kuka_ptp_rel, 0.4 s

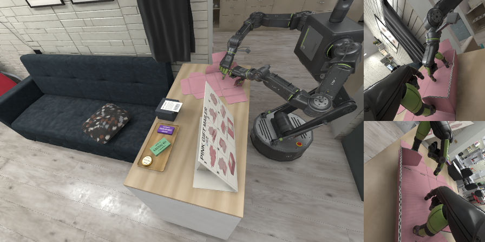R joints 90 29 -96 85 85 -46 -7, 572 -45 17, 15 -8 -99, 47 88 0, 51, tips 14 2 124, 15 92 125, 6 44 74, -10 40 66, -21 39 60. L joints 61 49 -63 106 71 -34 2, 539 77 67, 31 -37 -88, -55 68 -48, 51, tips 15 -2 124, 15 -91 125, 6 -44 74, -9 -41 66, -21 -39 60. Torso joints 364. Base. Camera 768 1011 761, 12 -65 -75, -99 -2 -13

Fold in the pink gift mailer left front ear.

R: GRIP(35.7)
R: SET_thumb({thumb_x 0.6, thumb_y 1.4, thumb_z -0.6})
R: SET_index({index_x 0.0, index_y -1.0, index_z 0.1})
L: PTP_REL {A1 4.70, A2 -7.27, A3 -1.22, A4 -8.44, A5 20.71, A6 -9.62, A7 -24.59}
L: GRIP(48.0)
L: SET_thumb({thumb_x -0.2, thumb_y -0.9, thumb_z 0.4})
